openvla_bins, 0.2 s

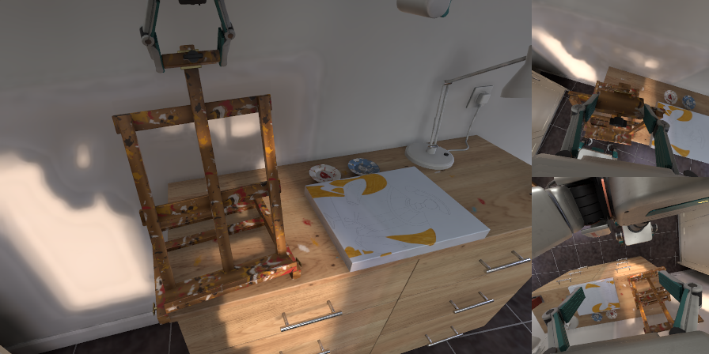R 154 -95 162, 0 80 60, -97 16 -21, 144. L -121 -194 461, -17 41 90, 94 -21 28, 89. Camera 602, 0 -80 -60

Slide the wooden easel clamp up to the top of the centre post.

128 128 128 128 128 128 255 128 128 127 129 128 127 216
